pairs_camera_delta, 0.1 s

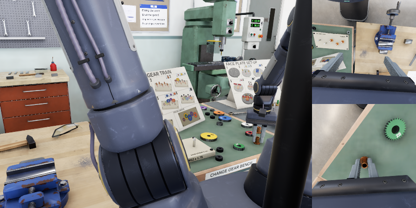R 429 148 1010, -1 96 29, -95 -10 29, 19. L -160 -151 606, -1 96 29, -90 12 -43, 110. Base. Camera 449, 1 -96 -29

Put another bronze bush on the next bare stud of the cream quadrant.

R: position x=-1 y=+0 z=+1 grip=-19 | L: position x=+0 y=+0 z=+0 rotation rx=+0.1 ry=+0.0 rz=+0.0 | base forward=+0 left=+0 turn_left=+0.0
